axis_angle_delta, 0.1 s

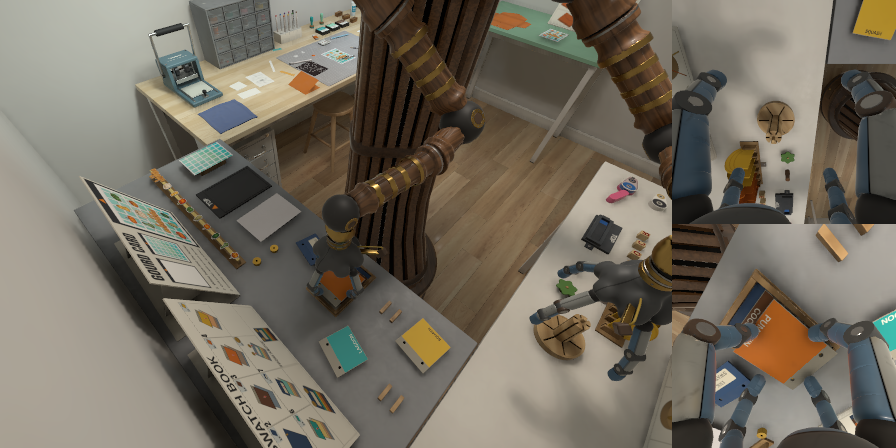R 474 -244 47, 0 0 -100, 65 -76 0, 100, tips 0 -61 179, 57 0 178, -1 59 179, -55 0 178. L 661 285 213, 0 0 -100, 0 -100 0, 195, tips 0 110 179, 110 0 179, 0 -110 179, -110 0 179. Base. Camera 927 -275 859, -62 3 -78, 1 100 3

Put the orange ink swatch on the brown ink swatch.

right position: 0.0 0.0 -0.4; rotation: -0.86 -0.37 -0.35 0.1; gripper: 8.6; thumb: 0.0 0.4 -0.1; index: -0.2 0.0 0.0; middle: 0.1 -0.5 -0.1; ring: 0.0 0.0 0.0
left position: 0.0 0.0 0.0; rotation: 0.75 -0.66 0.06 0.1
base: 0.0 0.0 0.0
